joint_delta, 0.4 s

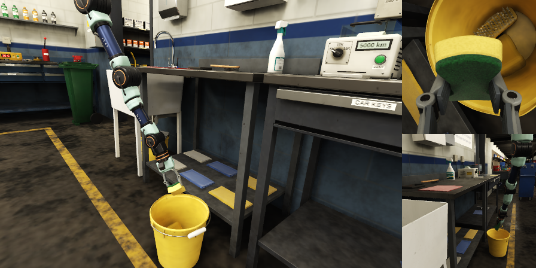R joints -24 23 13 1 -8 -121, 391 176 379, 42 19 -89, -50 -77 -40, 41. Torso joints 124. Base. Camera 1139 -355 905, -71 64 -28, 66 75 5

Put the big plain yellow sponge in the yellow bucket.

R501541416510542489499 T452 B500500500
